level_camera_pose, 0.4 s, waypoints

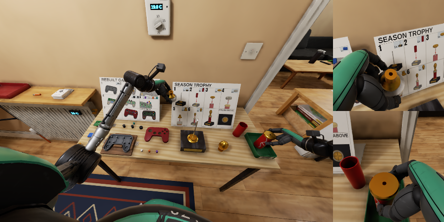R 546 539 329, -55 80 22, 38 0 93, 40, tips 15 18 124, 24 74 125, 5 73 125, -10 43 56, -22 42 51. L 19 347 458, 58 81 -6, -10 -1 -99, 34, tips 15 -13 124, 15 -79 125, 6 -45 63, -10 -43 56, -22 -42 51. Base. Camera 627, -1 70 72, 100 1 0
R636635332445580522538500593040t500500500i500500500m500500500r500500500l500500500 L505587364558581494490499401034t500500500i500500500m500500500r500500500l500500500 B500500500

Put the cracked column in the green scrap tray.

R637637332445581523538500592025t500515498i498491499m501494498r500499500 L505586364559581494490500401019t501485498i502515498r500501500l501500500
